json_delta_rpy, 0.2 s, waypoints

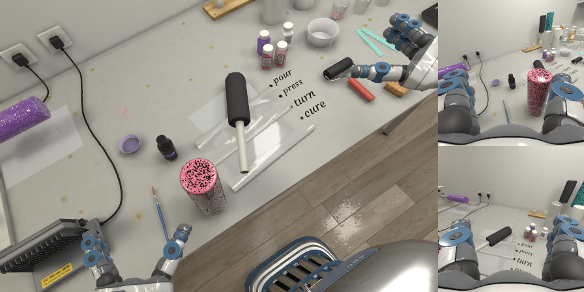R 462 -265 364, 95 31 -7, 31 -95 -2, 115, tips 0 -72 116, 15 70 117, -15 70 117. L 410 285 332, 90 -42 -12, -43 -90 -8, 115, tips 0 72 116, 15 -71 117, -15 -71 117. Camera 285 161 748, 42 -15 -90, -52 -85 -10

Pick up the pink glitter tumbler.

{"right": {"position": {"x": 0.1, "y": -0.1, "z": 0.0}}, "left": {"position": {"x": 8.3, "y": -19.4, "z": -11.2}, "rotation": {"roll": 2.2, "pitch": 4.8, "yaw": -3.9}}}
